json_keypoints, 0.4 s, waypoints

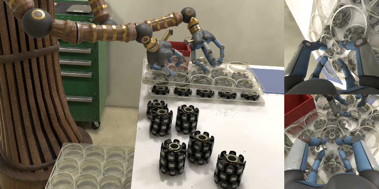R 628 398 929, -1 71 -71, 70 -50 -51, 58, tips 0 -36 175, 32 0 174, 8 42 177, -40 -7 177. L 729 603 929, 70 -2 -71, -51 -71 -49, 60, tips 0 47 179, 33 0 175, 0 -33 174, -47 -2 178. Camera 1569 -693 1527, -64 61 -47, 68 73 5
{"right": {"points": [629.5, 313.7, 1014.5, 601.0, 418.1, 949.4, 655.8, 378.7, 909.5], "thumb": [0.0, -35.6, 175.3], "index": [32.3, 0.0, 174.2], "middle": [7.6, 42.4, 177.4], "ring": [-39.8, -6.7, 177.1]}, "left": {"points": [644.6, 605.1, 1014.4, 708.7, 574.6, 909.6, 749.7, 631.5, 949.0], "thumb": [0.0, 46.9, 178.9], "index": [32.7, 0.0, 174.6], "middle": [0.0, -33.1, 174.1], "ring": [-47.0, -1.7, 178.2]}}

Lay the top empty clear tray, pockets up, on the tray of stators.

{"right": {"points": [635.5, 335.6, 1005.2, 613.7, 436.2, 935.8, 658.0, 404.1, 904.2], "thumb": [0.0, -35.3, 175.8], "index": [31.7, 0.0, 174.1], "middle": [0.2, 31.6, 173.9], "ring": [-31.5, -0.3, 174.1]}, "left": {"points": [649.6, 628.2, 1006.5, 718.2, 605.0, 905.4, 750.8, 650.7, 937.8], "thumb": [-1.0, 36.8, 175.9], "index": [32.1, 0.0, 173.9], "middle": [0.0, -32.9, 173.8], "ring": [-32.1, 5.9, 173.2]}}
